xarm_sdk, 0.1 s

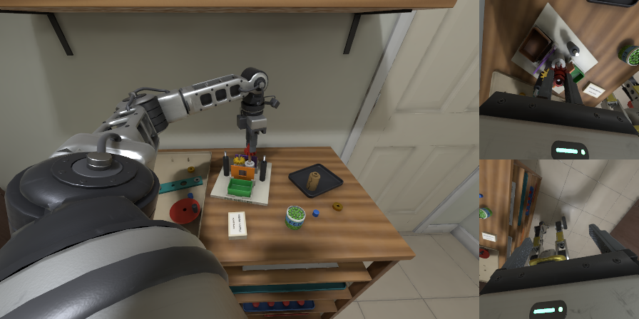R 361 -181 365, 0 0 -100, 0 -100 0, 110. L 432 462 160, 0 0 -100, -31 -95 0, 22. Base. Head 53 37. Camera 92 70 495, 48 64 -60, 80 -60 0
right.set_servo_cartesian([360.7, -180.6, 365.3, 180.0, 0.0, 0.0])
right.set_gripper_position(850)
left.set_servo_cartesian([432.4, 462.0, 159.8, 179.9, 0.0, -18.3])
left.set_gripper_position(166)
base.move(0.0, 0.0, 0.0)
head.move(53.3, 37.1)

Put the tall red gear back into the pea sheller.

right.set_servo_cartesian([360.7, -180.7, 365.2, 180.0, 0.0, 0.0])
left.set_servo_cartesian([431.8, 461.2, 144.8, 179.9, 0.0, -18.3])
left.set_gripper_position(4)
head.move(53.2, 37.1)
